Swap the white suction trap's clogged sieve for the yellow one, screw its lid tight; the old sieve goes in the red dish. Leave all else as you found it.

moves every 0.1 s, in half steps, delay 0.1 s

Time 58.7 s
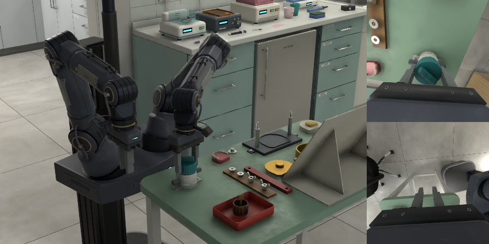C523 R460679589501600500441501580023e410608649 L501704636501600500420501440061e527628707

L500500500500562500500
L499500501497522500500
hold
hold
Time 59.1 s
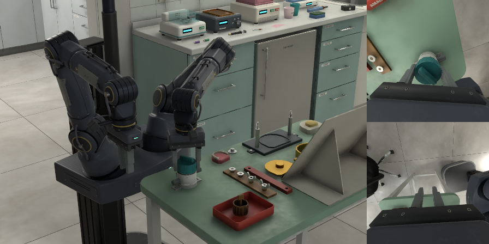C523 R460679589501600500441501580023e410608649 L501704636501600500401501484061e530630707

L500500503500498500510
L499500501500498500508
hold
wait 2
L500498503
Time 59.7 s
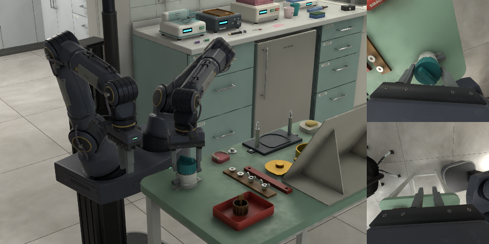C523 R460679589501600500441501580023e410608649 L501704636501600500401501483069e530630707

L500498503499492501500
L500498503499456501500e497496503
L500498503500414500500
L499498501499396499500
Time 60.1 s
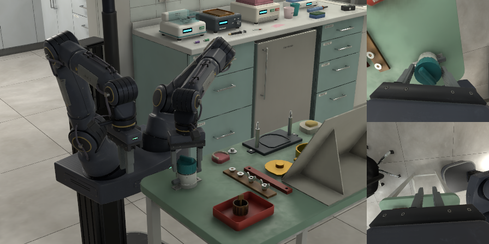C523 R460679589501600500441501580023e410608649 L501704636500600500408500461069e529629707

L499498501499392499500
L500498503500392500500
L500498503499392501500
L500498503499394501500
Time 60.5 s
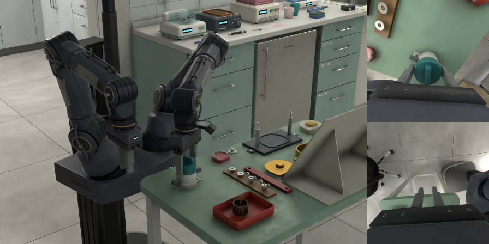C523 R460679589501600500441501580023e410608649 L501704635501600500466500406069e523625708

L500498503500394500500
L500500503500390500500
L499500501500392500500
L500498503500394500500
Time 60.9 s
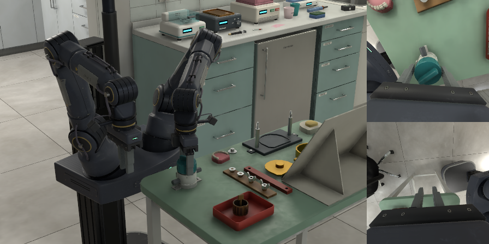C523 R460679589501600500441501580023e410608649 L501704636500600500544500410069e517621709

L500496503500392500500
L500498503499390499500
L499500501499392499500
L499500501499392501500
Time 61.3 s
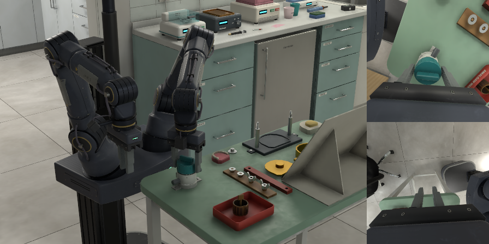C523 R460679589501600500441501580023e410608649 L502704636501600500596499471069e510618709

L500498503499392501500
L500498503500394500500
L500498503500392500500
L500498503499392501500
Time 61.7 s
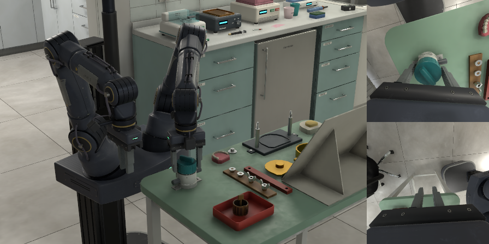C523 R460679589501600500441501580023e410608649 L501704635501600500587499550069e503617709

L500498503499394501500
L500498503500392500500
L499500501500392500500
L497500503499392499500
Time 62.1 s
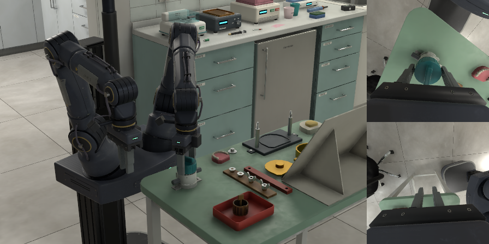C523 R460679589501600500441501580023e410608649 L502704635500600500524500597069e497616708

L500498503499392499500
L500498503500394500500
L500498503499400501500
L500498503497438500500
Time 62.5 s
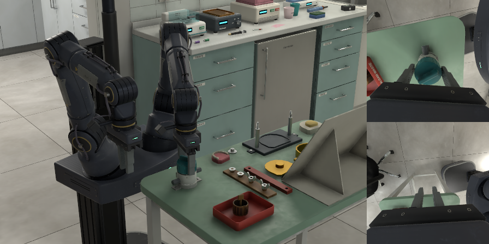C523 R460679589501600500441501580023e410608649 L501704636501600500454500589069e491615707

L500500503500478500500
hold
L500498503500500500479
hold
